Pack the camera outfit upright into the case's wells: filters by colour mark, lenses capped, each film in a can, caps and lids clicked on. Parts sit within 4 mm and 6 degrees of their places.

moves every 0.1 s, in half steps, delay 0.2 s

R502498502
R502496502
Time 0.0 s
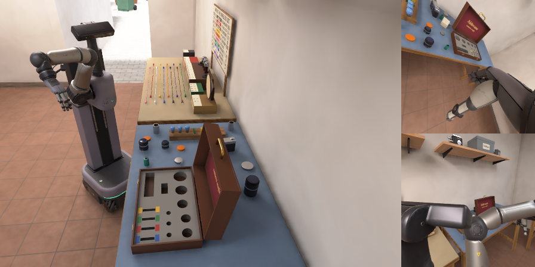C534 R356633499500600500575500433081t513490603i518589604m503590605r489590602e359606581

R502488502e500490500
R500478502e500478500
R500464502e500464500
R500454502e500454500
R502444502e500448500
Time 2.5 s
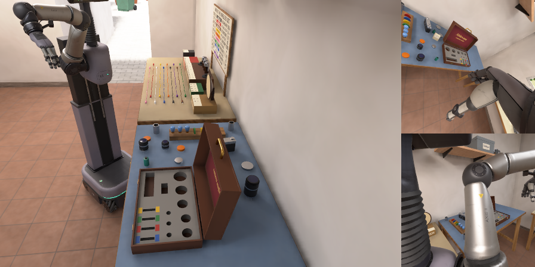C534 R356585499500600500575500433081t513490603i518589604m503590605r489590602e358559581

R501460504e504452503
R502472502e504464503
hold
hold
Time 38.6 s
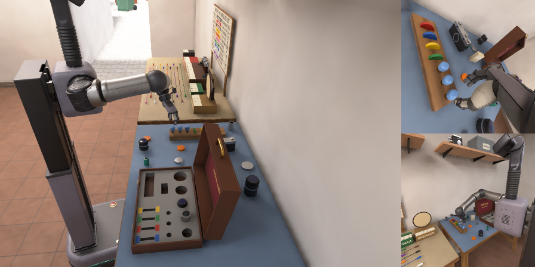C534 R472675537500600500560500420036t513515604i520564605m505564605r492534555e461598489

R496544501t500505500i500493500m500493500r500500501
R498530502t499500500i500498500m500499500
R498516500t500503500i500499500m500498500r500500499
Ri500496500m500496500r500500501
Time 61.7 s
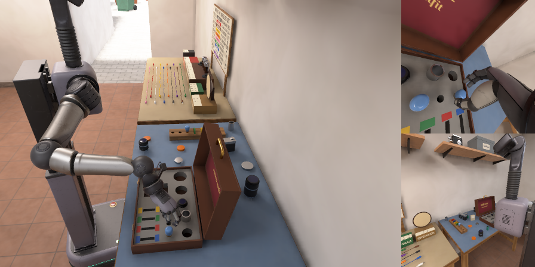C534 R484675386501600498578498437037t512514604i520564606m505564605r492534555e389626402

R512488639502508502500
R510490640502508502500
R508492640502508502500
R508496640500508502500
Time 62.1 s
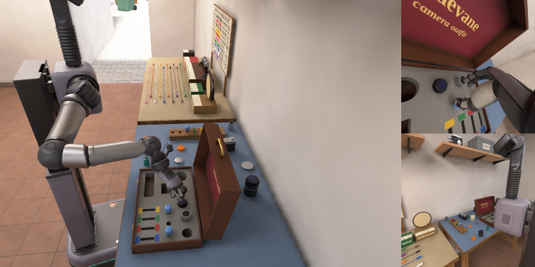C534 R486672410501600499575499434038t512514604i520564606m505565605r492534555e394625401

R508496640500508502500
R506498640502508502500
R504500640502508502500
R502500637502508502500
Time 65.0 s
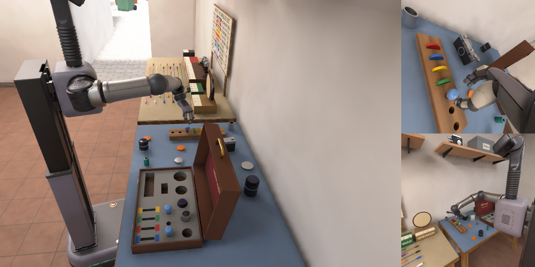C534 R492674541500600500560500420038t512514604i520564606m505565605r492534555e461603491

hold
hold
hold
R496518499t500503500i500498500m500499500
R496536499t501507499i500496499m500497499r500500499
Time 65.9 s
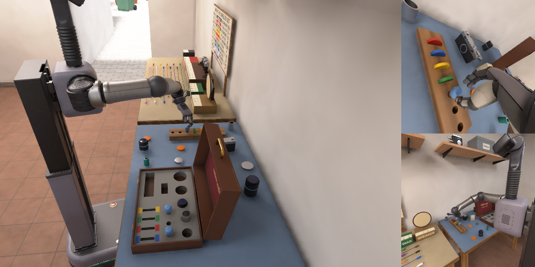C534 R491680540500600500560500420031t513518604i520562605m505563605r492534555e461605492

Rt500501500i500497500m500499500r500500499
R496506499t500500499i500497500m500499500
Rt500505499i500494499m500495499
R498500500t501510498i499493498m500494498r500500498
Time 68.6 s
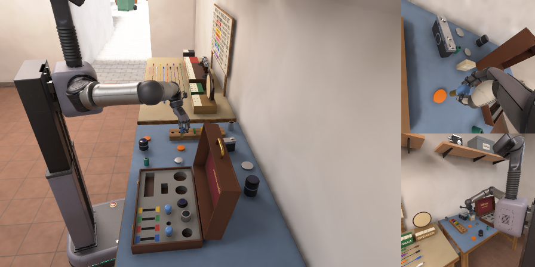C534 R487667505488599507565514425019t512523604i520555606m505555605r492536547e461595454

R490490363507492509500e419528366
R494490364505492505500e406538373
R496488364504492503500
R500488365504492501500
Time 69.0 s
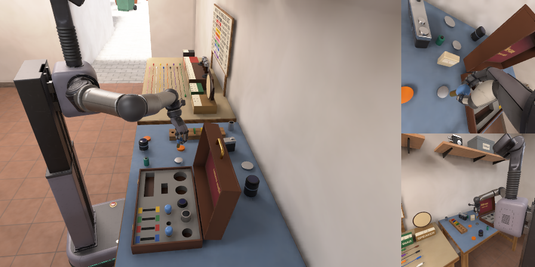C534 R485666481481598511568521429019t512523604i520555606m505555605r492536547e450597429

R502488365502490500500
R502490365502490498500
R502490363502488498500
R502490363502488498500
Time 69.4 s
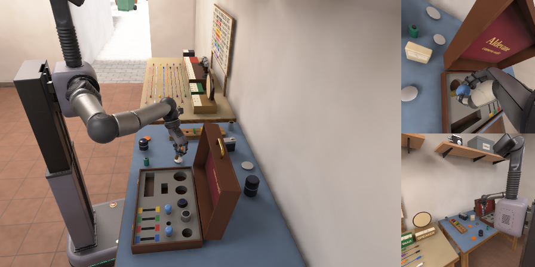C534 R485664458480597513571523434019t512523604i520555606m505555605r492536547e432605410

R502490365502486498500
R500492365500484498500e419542485
R500494365500484498500
R498496365500482498500
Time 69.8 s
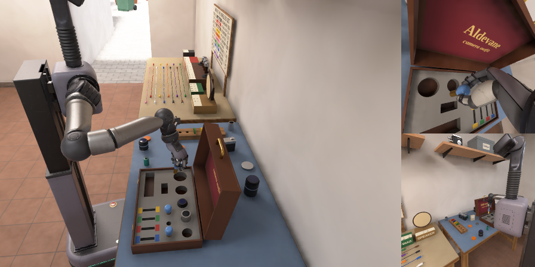C534 R486662434480597513576524440019t512523604i520555606m505555605r492536547e413617403

R496502364500482498500
R493508366500480498500
R491520370500478500500
R490534378500478500500
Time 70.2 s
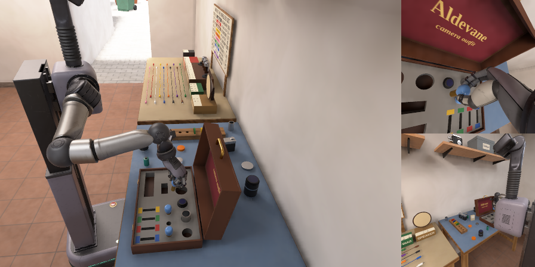C534 R486662410480597512583524449019t512523604i520555606m505555605r492536547e402622401

R489554412500480500500
R490564450498486500500
R492550483498492500500
R496524497498496500500t502509498i499494498m500497499
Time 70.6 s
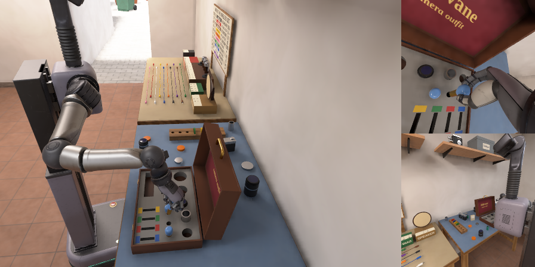C534 R484669390478597511588524460019t512523604i520555606m505555605r492536547e398624401

Rt502507498i499495498
hold
hold
Rm500498499
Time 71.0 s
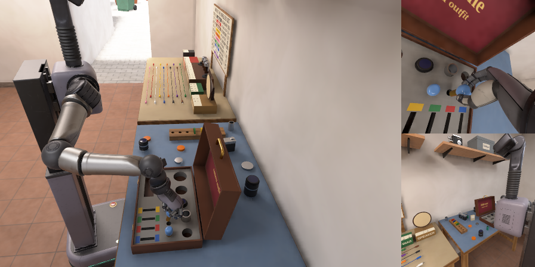C534 R483674389478597509589524462020t513523604i520555605m505555605r492536547e397625401

hold
R501498504
hold
hold
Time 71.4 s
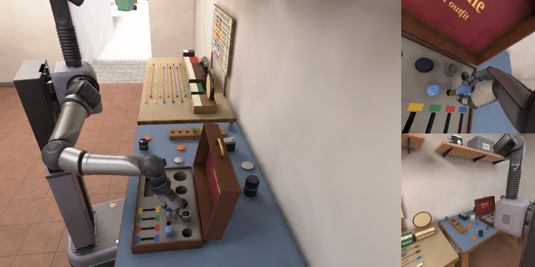C534 R483674389478597509589524462020t513523604i520555605m505555604r492536547e397625401

hold
R501516504499500504500
R503530504497498508500
R503532504497498508500
R504520503t500508498
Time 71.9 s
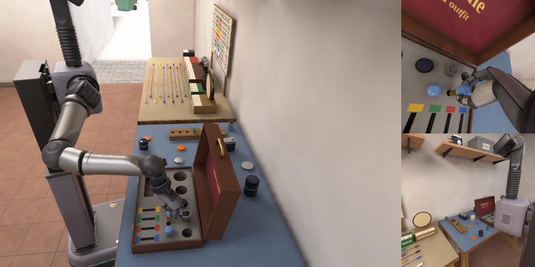C534 R483674389478597509589524462020t513523604i520555605m505555604r492536547e397625401

R504508501500500502500
R506502499500500500500
R504500501497500492500
R495504505492500483500
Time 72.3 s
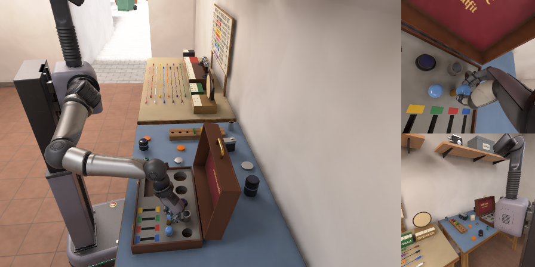C534 R484679389474596508589527462020t513523604i520555605m505555605r492536547e400624401

R483514508488500472500
R476522511484500466500
R481528510488500470500
R489526509492500481500
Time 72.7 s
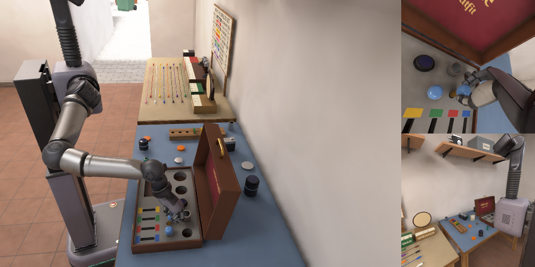C534 R484680389482598504590518462020t512523604i520555605m505555605r492536547e396626402

R495518505497500492500
hold
hold
hold
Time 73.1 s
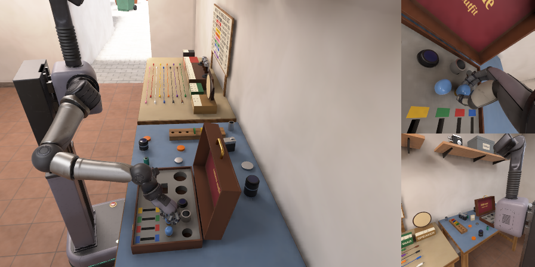C534 R482685390496600499592503461020t512523604i520555605m505555605r492536547e387630403

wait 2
Rt501504500i500498500m500499500
Rt501500500i500499500m500499500
R500498502t500499500i500501500m500502500
Rt500497500i500503500m500503500
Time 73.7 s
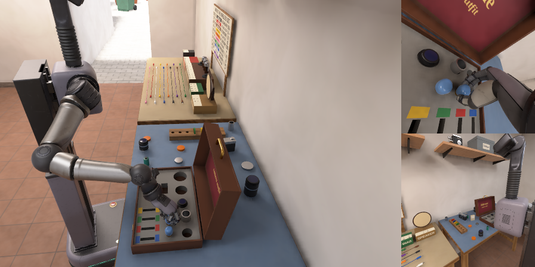C534 R482685390496600499592503461020t512523604i520555605m505555605r492536547e387630403

R502498502t500497500i500504500m500504500
Rt500496500i500506500m500505500r500499502
Rr500499504
Rr500499504
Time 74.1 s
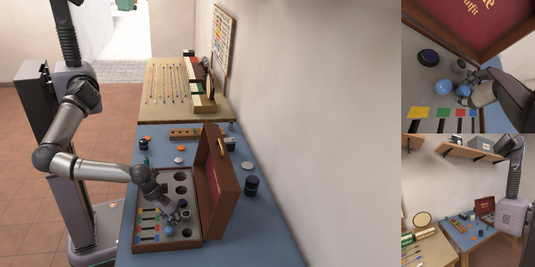C534 R482685390496600499592503461026t512520604i520558605m505558605r492536547e387630403

Rr500499505
R500496502t500499500r500499505
R500486502
R500474502
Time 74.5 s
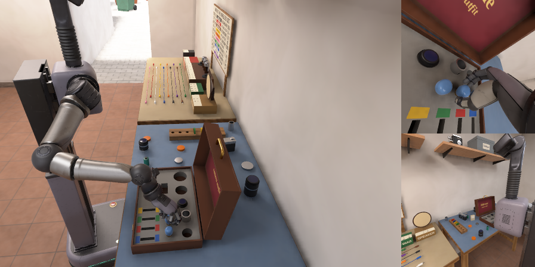C534 R482685390496600499592503461033t512517604i520563605m505562605r492534551e387630403

R500460502r500500501e496500499
R501452508t500504500i500495500m500497500
R503452539500498500500t500505500m500496500
R506460573500494500500i500494500m500496501
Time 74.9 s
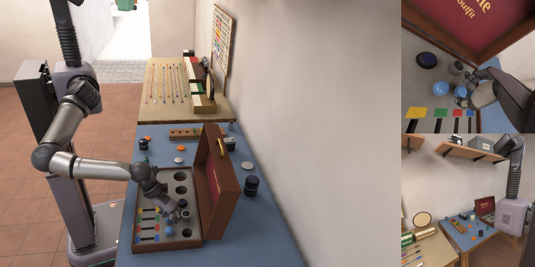C534 R482681390496600499592503461033t512516604i520563605m505562605r492534555e387630403

R508472606498492502500t500504500m500496500
R510480622498490502500m500499500
R509488630500490500500m500498500e527498497
R509492634500490500500t500502500i500498500m500498500e535496497
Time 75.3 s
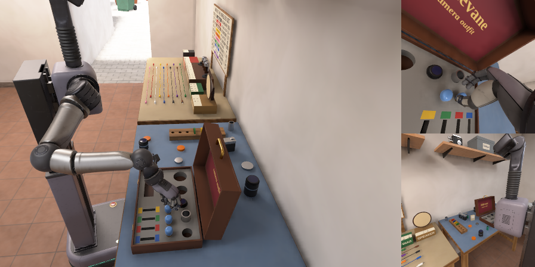C534 R482674400496600498593503463023t512521604i520556605m505557605r492534555e387629403

R509494634500490500500t500501500i499500500m500499500e547492496
R509496634500490500500t500499500e561482496
R511498635500490500500t500499500i500501500e573474496
R511498635500490500500e589464500
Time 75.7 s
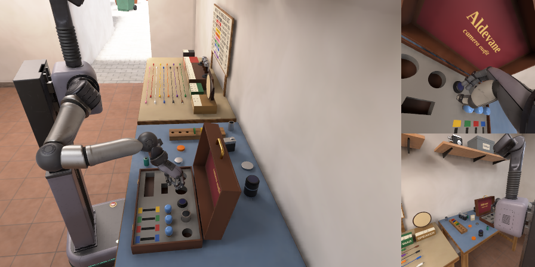C534 R484673422496600497595503469019t513524604i520555605m505555605r492534555e393628402

R511498635500488500500
R511500633500490500500
R511500633500490500500
R513502633500490500500
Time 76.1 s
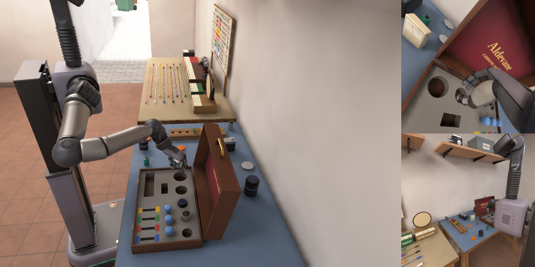C534 R485672445496600497597503475020t512523604i520556605m505556605r492534555e408622402

R515502633500490500500
R517504631502490500500
R519504632502490498500
R519506632502490498500
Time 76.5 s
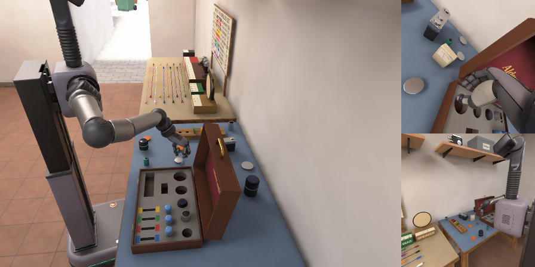C534 R488673468497600496598502480020t512523604i520556605m505556605r492534555e431606410

R523506634501490496500
R525508632503490496500
R527508633503488496500e561496615
R527506629504486497500
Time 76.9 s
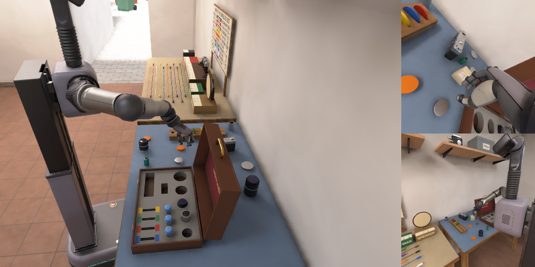C534 R491674490498600496599502486020t512523604i520556605m505556605r492534555e451595430

R527502629503482496500
R527496629504480499500
R525490630504476499500
R522490626504476501500
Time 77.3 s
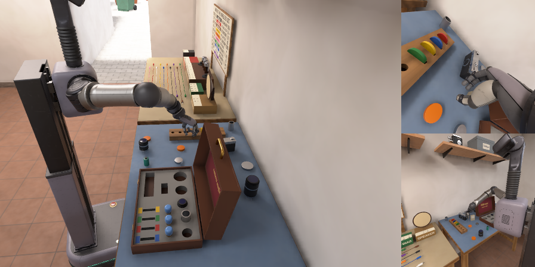C534 R496676513500600498600500494020t512523604i520556605m505556605r492534555e460594450

R518498611504478501500
R512508590502482500500e507526568
R507510555e504522543
R501506526
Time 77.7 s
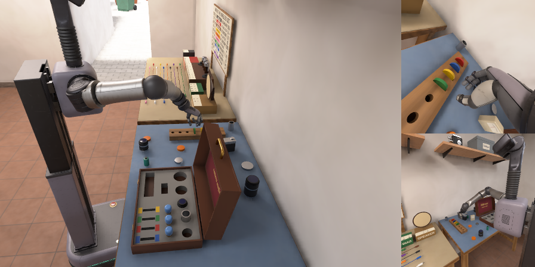C534 R501675535500600499600500508020t512523604i520556605m505556605r492534555e463595467

hold
hold
hold
hold
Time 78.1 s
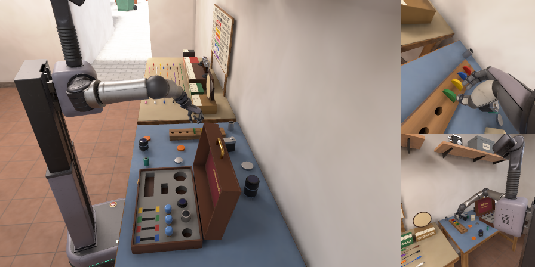C534 R502676542500600500599500512020t512523604i520556605m505556605r492534555e463598473

hold
R496498499
R496498497
hold
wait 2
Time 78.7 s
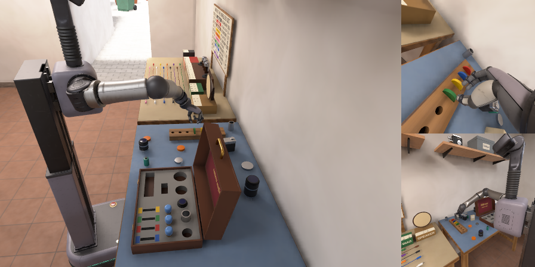C534 R501676542500600500599500512020t512523604i520556605m505556605r492534555e463598472

R498518500i500499500
R498538500t500505499i500497499m500498499r500500499
R496556499t500502500i500498500m500498500r499500500
R498556500t500504499i500498499r500500499
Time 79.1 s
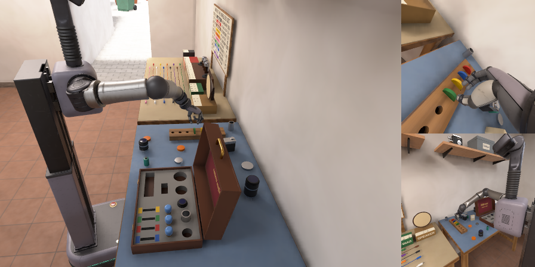C534 R501678541500600500599500512020t512523604i520555605m505555605r492534555e464598472

R498544500t501507498i499496499m500497499r500500498
R498530500t500499500i500501500m500500501r500500501
R498514502t500497501i500502501m500501500r500500501
hold
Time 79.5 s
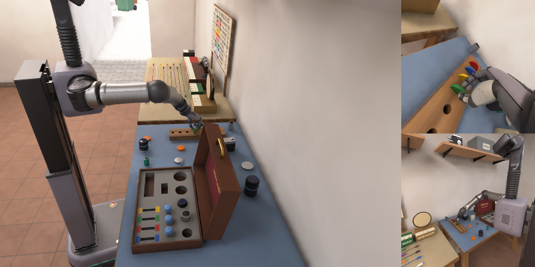C534 R501687541500600500599500512010t513529603i519551604m505553604r491534554e464603475

hold
Rt500503500i500496500m500496500
Rt500504500i500495500
Rt500504500i500495500m500496500
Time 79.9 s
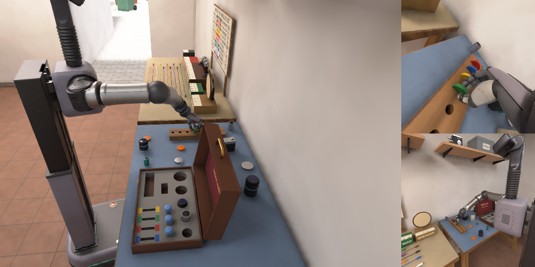C534 R501688541500600500599500512016t513525604i520554605m505554605r491534555e464604475

Rt500504500i500494500m500496500
Rt500504500i500494500m500496500
Rt500502500m500496500
R498500500i500497499m500499500
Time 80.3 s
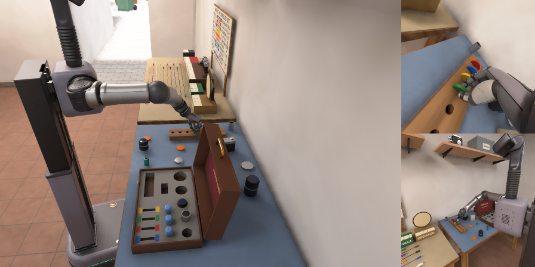C534 R501688541500600500599500512006t513529604i520548606m505549605r491534555e464604475

Rt501507498i499496498m500498499r500500499
Rt501513495i498494497m500497497r500500497
Rt501514495i498493497m500496497
Ri498492497m500495497
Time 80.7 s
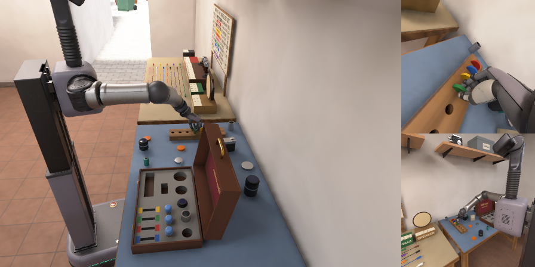C534 R501688541500600500599500512005t513530605i520546606m505547605r491534555e464604475

Rm499494498r500500498
Rr500500498
Rr500500498
hold
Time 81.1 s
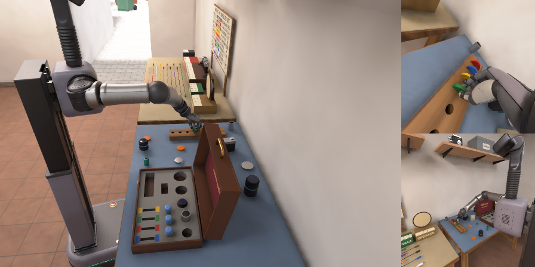C534 R501688541500600500599500512003t513531604i520547606m505547605r491534552e464604475

Rr500501498
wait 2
R498486502r500501498
R498472502
R498454502
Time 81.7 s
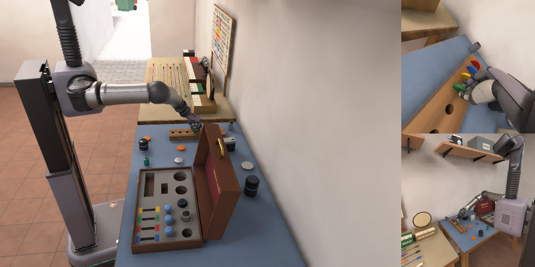C534 R501688541500600500599500512003t513531604i520546606m505547605r491535549e464604475

R497446496
R490444468500508498500
R482450435500518498500e496470439
R475462402501528496500
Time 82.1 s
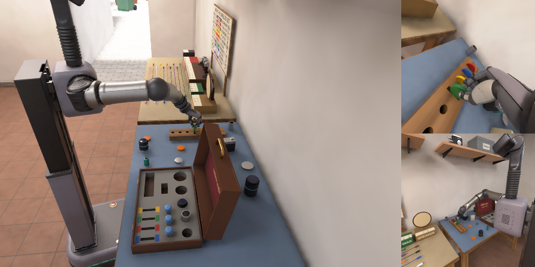C534 R501681541500600500599500512003t513531604i520546606m505547605r491536547e464600474

R471474383501534496500
R468484375501538496500
R468490373501538496500
R468492373501538496500
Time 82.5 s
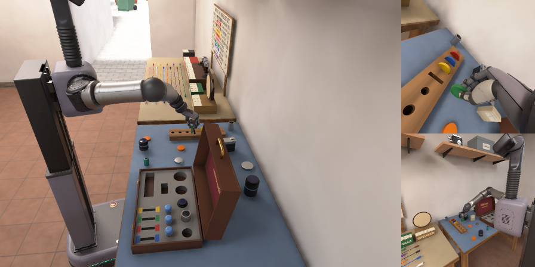C534 R498675524502600500600498496003t513531604i520546606m505547605r491536547e463595461

R470494373500538498500e466504405
R472494373500540498500e460510404
R473494371500540498500e451516399
R473494371498540498500
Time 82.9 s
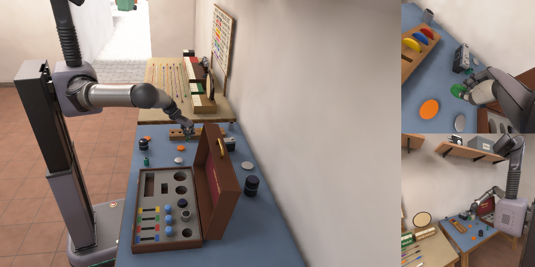C534 R493674502504600501596496473003t513531604i520546606m505547605r491536547e458594445

R475494372498538498500
R477494372500538498500
R477494372500540498500
R477492372501540496500
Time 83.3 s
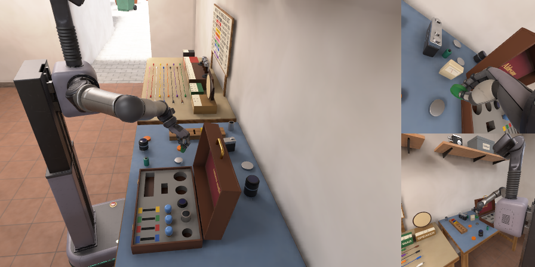C534 R489673479506600500587495451003t513531604i520546606m505547605r491536547e449597427

R476492374499540496500
R474494376499540496500
R470496375498540498500
R466498374496540497500
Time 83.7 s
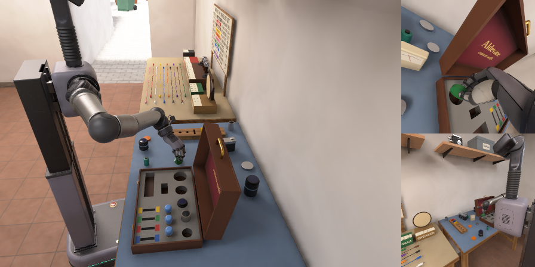C534 R485671457508600499573494432003t513531604i520546606m505547605r491536547e432605411

R462498376494540497500e386574475
R455500379493540495500e395554486
R451502381490540497500e402542493
R447506382490540497500e407530498
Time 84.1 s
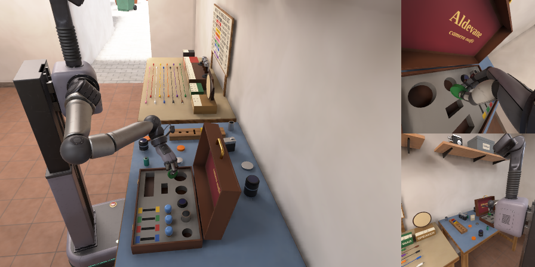C534 R480671435509600496555492417003t513531604i520546606m505547605r491536547e412621403

R445508384488540498500e415522501
R442512387486538498500e425518506
R444514392486538500500
R452520405488534500500
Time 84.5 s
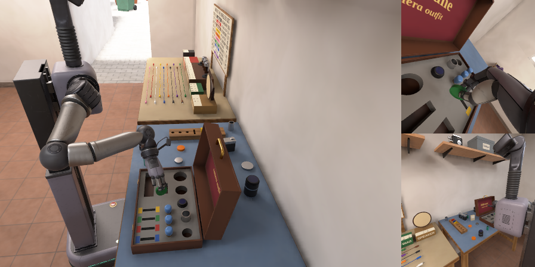C534 R471672413509599488533486407003t513531604i520546606m505547605r491536547e395627402

R466522423490530501500
R482516453494520499500
R493508479
hold
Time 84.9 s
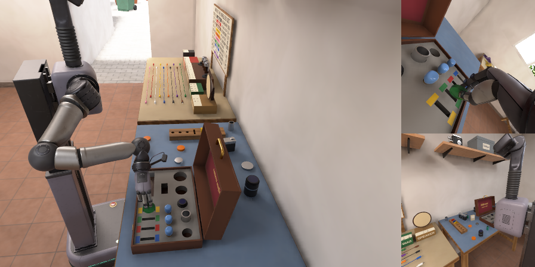C534 R463676397506598481514480403003t513531604i520546606m505547605r491536547e386629403

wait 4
R501498504
R503498504
hold
hold
